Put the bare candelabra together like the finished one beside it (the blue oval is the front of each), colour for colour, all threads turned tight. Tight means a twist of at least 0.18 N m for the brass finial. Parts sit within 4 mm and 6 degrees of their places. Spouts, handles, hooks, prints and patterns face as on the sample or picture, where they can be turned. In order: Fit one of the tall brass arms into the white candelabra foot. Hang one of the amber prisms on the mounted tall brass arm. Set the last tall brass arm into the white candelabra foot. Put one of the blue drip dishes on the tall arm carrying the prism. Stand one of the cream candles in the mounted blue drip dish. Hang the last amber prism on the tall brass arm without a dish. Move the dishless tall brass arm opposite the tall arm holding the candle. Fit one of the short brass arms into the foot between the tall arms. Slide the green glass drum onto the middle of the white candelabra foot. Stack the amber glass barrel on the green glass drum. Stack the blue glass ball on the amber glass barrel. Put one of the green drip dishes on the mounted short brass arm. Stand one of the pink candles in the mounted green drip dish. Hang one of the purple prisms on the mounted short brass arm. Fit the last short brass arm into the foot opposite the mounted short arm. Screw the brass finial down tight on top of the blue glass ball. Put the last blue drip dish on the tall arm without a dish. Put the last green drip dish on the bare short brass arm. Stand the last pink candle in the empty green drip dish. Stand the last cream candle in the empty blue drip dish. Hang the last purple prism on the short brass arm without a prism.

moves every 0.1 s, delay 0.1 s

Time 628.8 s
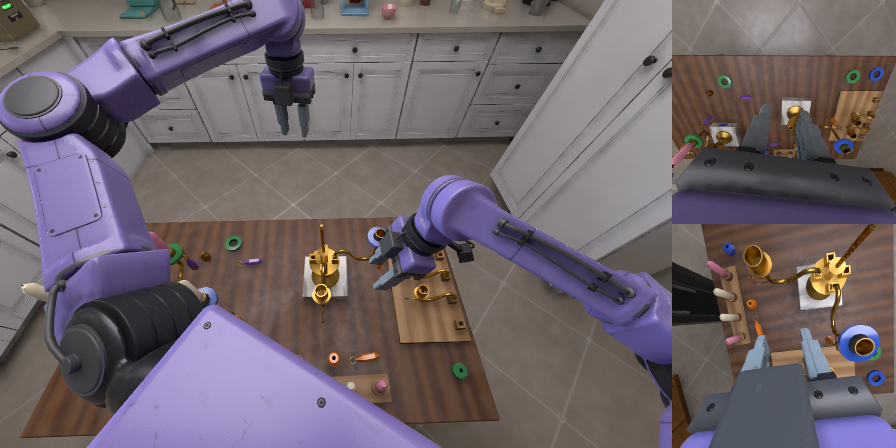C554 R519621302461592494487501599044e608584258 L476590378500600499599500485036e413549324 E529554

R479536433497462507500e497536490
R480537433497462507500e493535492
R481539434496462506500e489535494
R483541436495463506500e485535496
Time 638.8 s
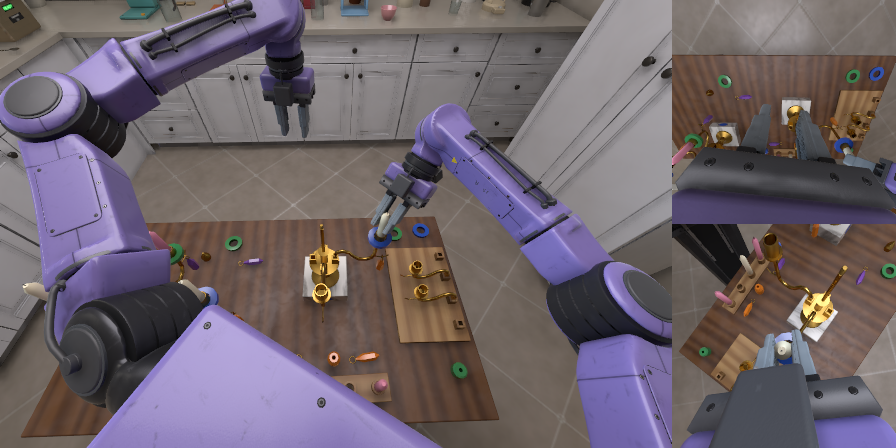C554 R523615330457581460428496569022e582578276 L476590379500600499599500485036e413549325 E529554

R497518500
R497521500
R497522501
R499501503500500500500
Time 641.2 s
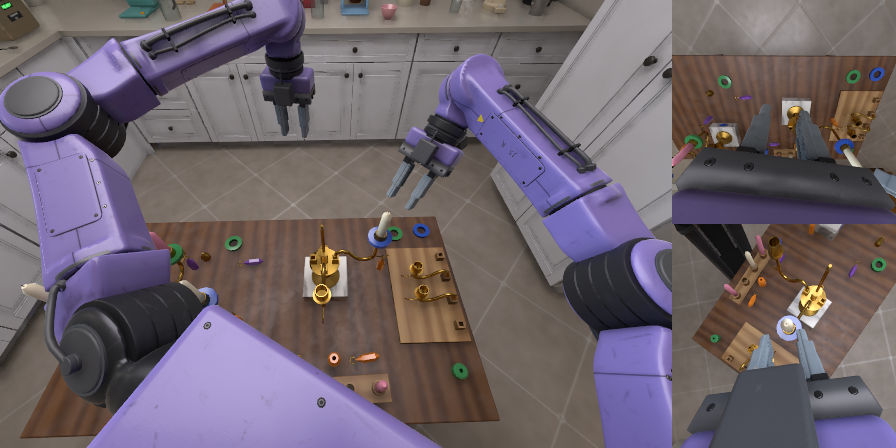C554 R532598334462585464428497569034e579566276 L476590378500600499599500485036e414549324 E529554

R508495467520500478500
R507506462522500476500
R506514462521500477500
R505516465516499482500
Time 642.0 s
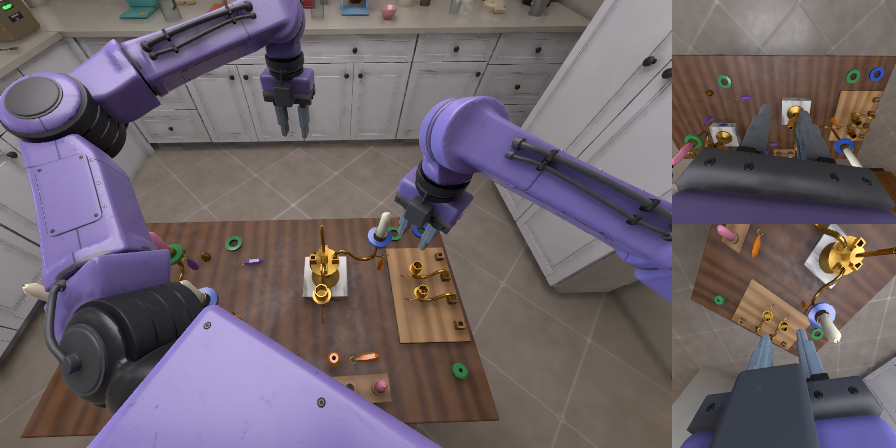C554 R536601314500600500427500568034e601561264 L476591378500600499599500485036e413549325 E529554

hold
hold
hold
B495500500
B483500500
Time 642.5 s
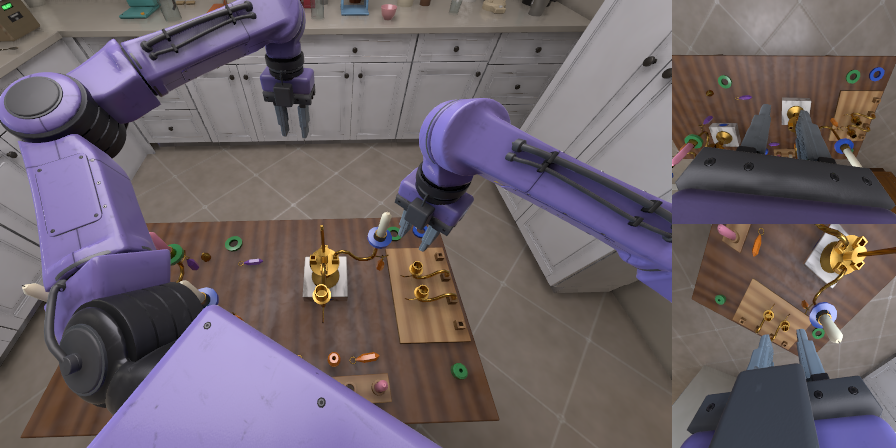C554 R536601314500600500427500569034e601561264 L476591378500600499599500485036e413549324 E529554

R499500498 B468500500
B455500500
B447500500
B445500500
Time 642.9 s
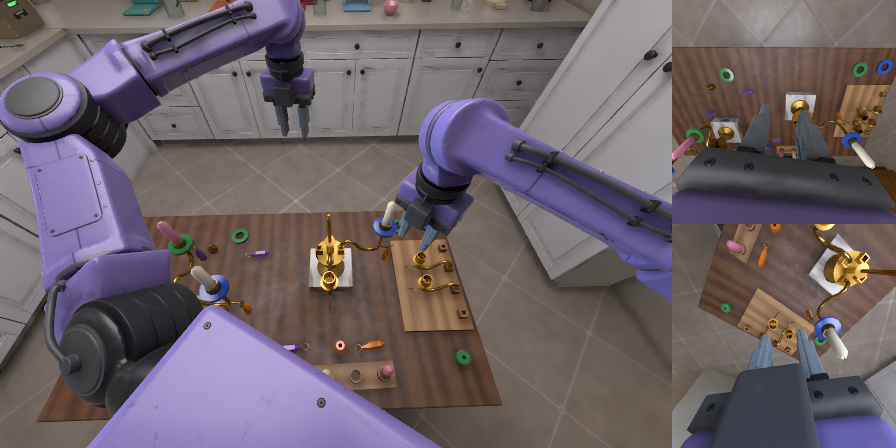C555 R536602314500600499427500569034e601561262 L476591378500600499599500485036e413549323 E529554

B449500499
B459500499
B473500500
B488500500
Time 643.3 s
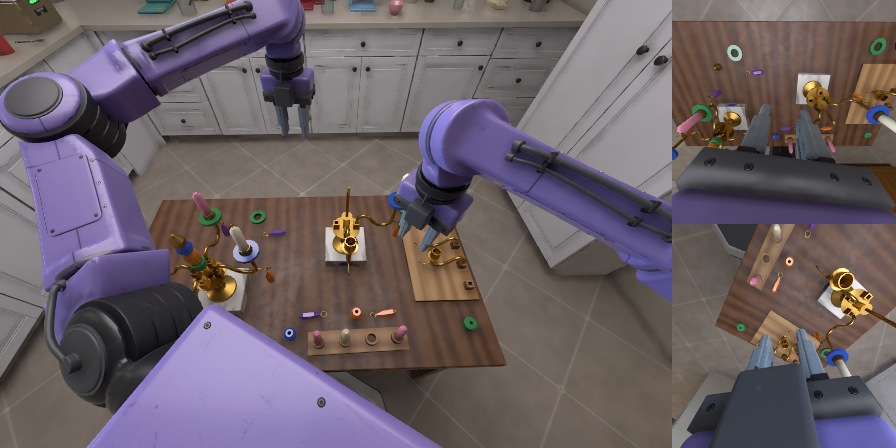C554 R536601314500600500427500569034e602561265 L476590379500600500599500485036e414549326 E529554

hold
hold
hold
hold
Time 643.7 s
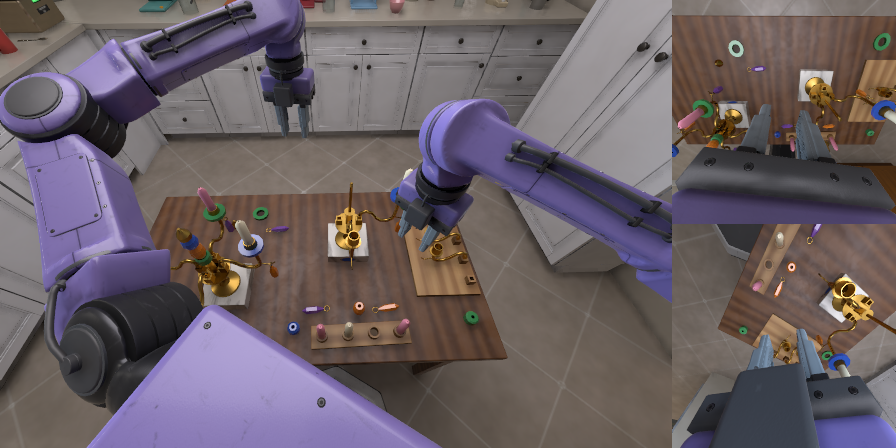C555 R536601314500600500427500569034e601561263 L476591378500600499599500485036e413549324 E529554

hold
hold
hold
hold
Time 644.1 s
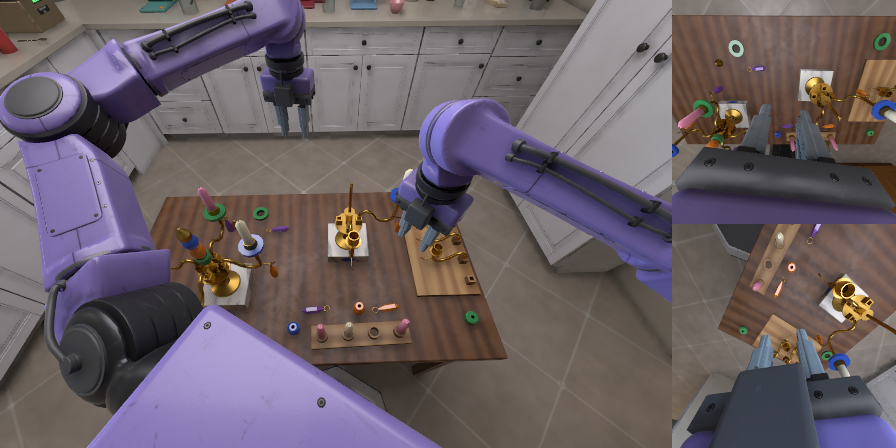C554 R536601314500600500427500569034e602561264 L476590378500600499599500485036e414549325 E529554

R501500500502504498500
R501503498504509496503
R502522497506514494500
R503544496506518492500e502512501
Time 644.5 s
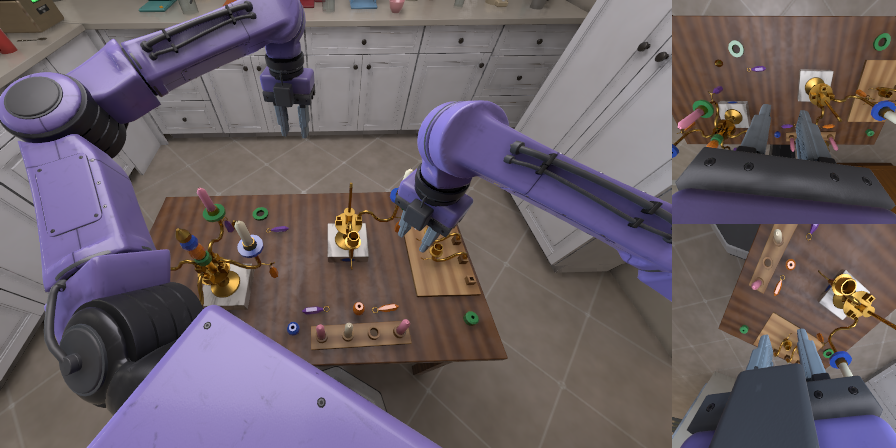C554 R536602314502600502430500571037e601560263 L476591378500600499599500485036e413549324 E529554

R504566496506520491500e499523505
R504578496506521490500e497530507
R504583495506520490500e491531510
R503584494506520489500e488533511 Le500500500
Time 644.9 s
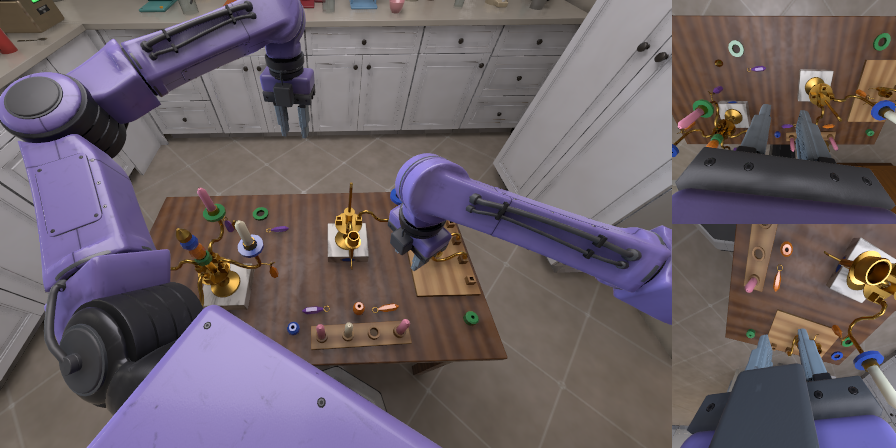C554 R537620313513599507448501585037e601566265 L476591378500600499599500485036e413549324 E529554

R503584493505519489500e483536512
R504584493505519489500e479538512
R504582494504517490500e476539511
R503577495503516491500e475538509
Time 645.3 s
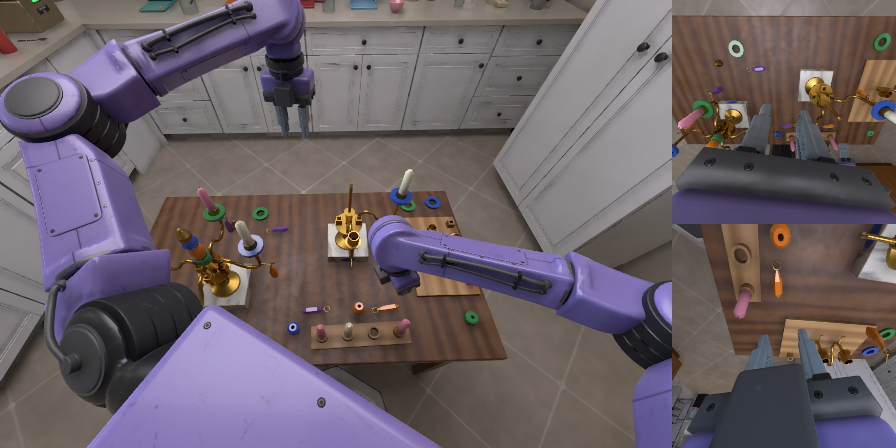C554 R538649311528596508469501595037e596578269 L476591378500600499599500485036e413549324 E529554

R502564496502512493500e476533507
R502548497501509495500e481526504
R501528498
R501513499
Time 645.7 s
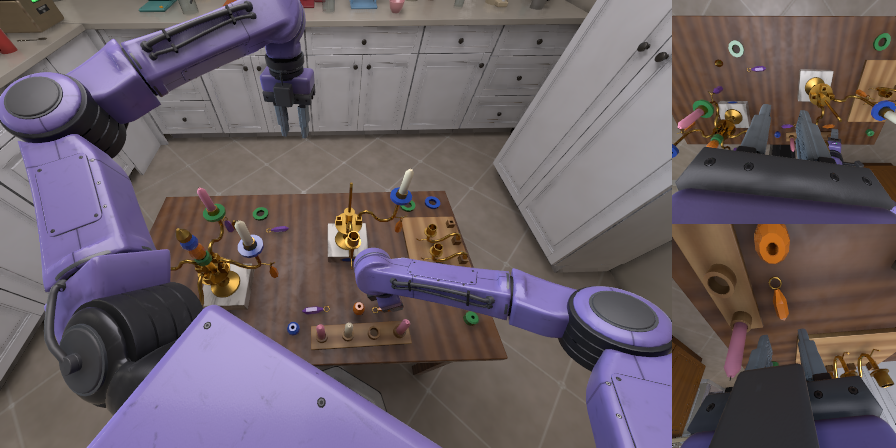C554 R539672309538593505485501599037e588589271 L476591378500600499599500485036e414549324 E529554

hold
hold
R500500500
hold
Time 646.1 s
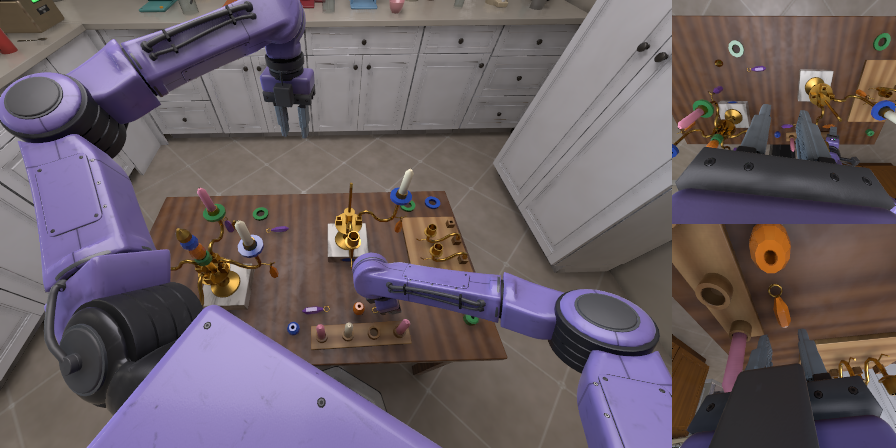C554 R540676309538592505487500599037e587591271 L476591378500600499599500485036e413549324 E529554

R500507500501499500500e500507500 Le501504499
R500520501501498500500e497515499
R500529501501497500500e495520498
R500530501e493518498
R500523501e494515498
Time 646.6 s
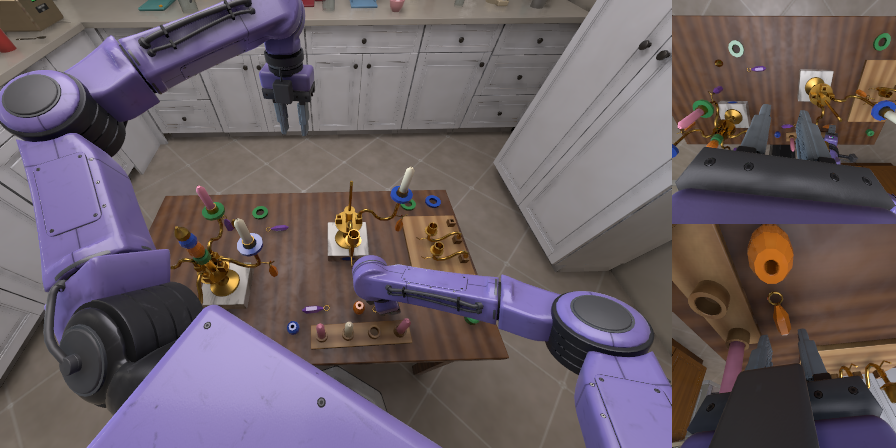C554 R540679310538592506485500599037e586593271 L476589378500600499599500485036e414548324 E529554

R500513500
R500505500500500500500
hold
hold
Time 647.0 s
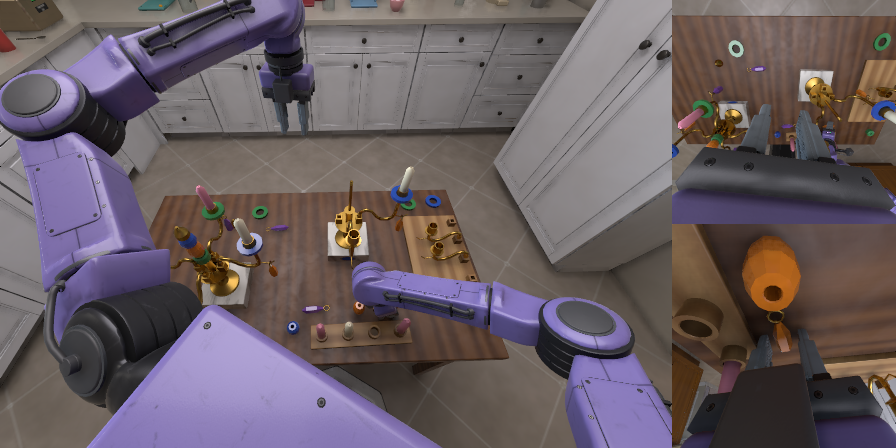C554 R540685310538592507484500599037e585597270 L476589378500600499599500485036e414548324 E529554

hold
R500500500500500500463
hold
hold
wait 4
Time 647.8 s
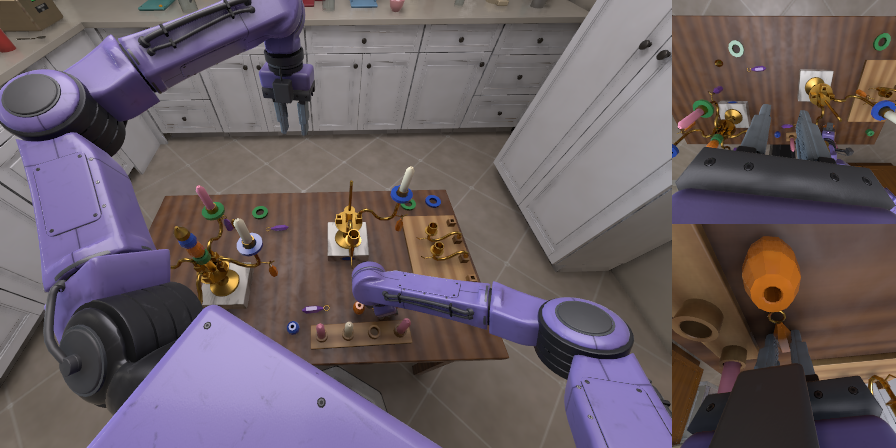C554 R539685310538592507484500599020e584597270 L476589378500600499599500485036e414548324 E529554

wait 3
R500487500
R499474499500501501500
R495463498500509506500e513480500
R490462495499518512500e518483496
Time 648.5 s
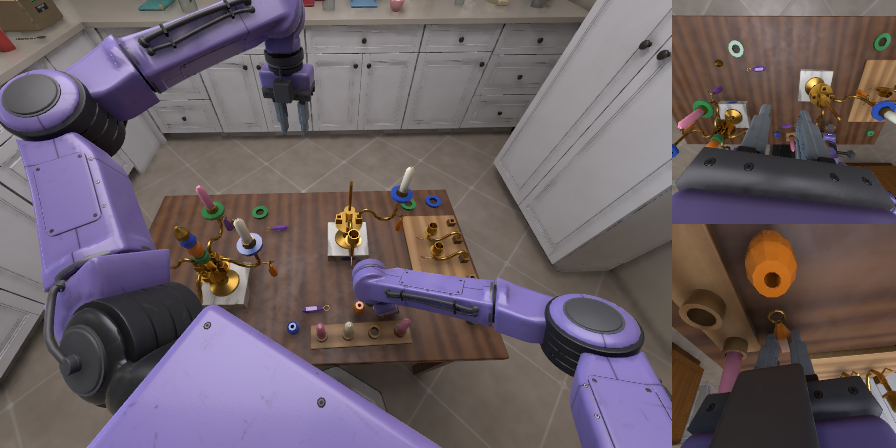C554 R539680310538592507485499599019e586595271 L476589378500600499599500485036e414548324 E529554

R485466494499525517500
R481473493500528520500
R479479493502530521500e522496488
R477482493505531521500e523501485
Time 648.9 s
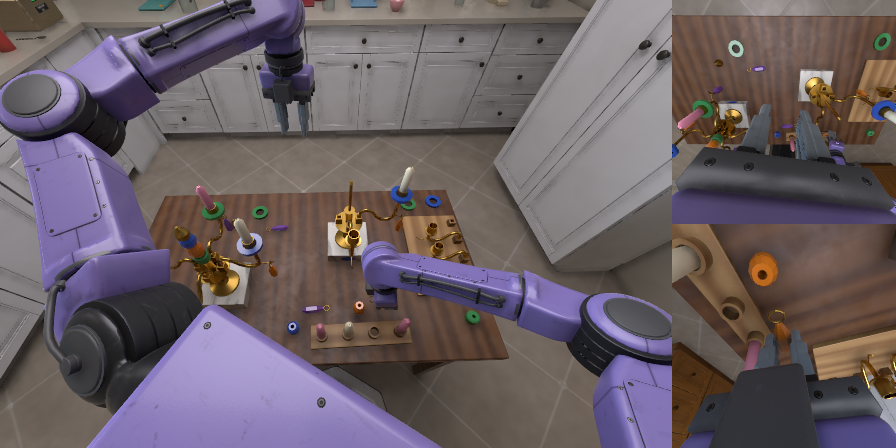C554 R534669308519598498513499599019e592589269 L476589378500600499599500485036e414548324 E529554

R477484494507531521500e523505483
R477484495508530520500e522506482
R477485497510530519500e520507482
R477486497512530518500e519507482
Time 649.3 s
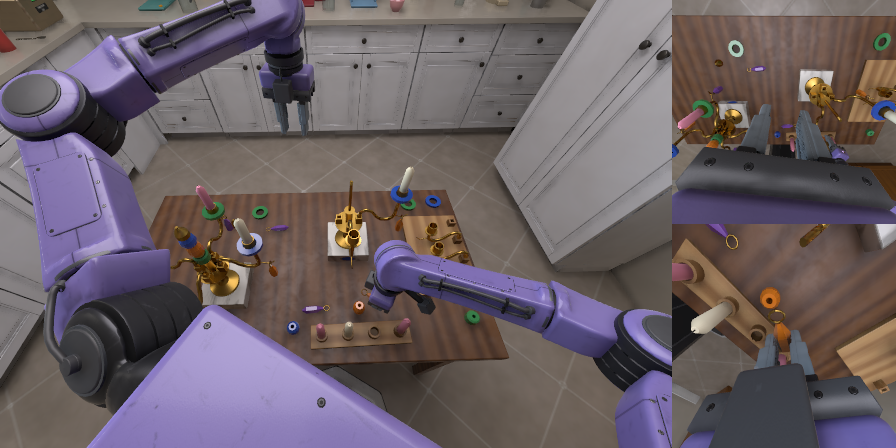C554 R526664306495600504548499588019e599590264 L476589378500600499599500485036e414548324 E529554

R478486498514530517500e516509483
R479486499515530516500e513510485
R480486500516530515500e508513487
R481486501517530514500e501516491
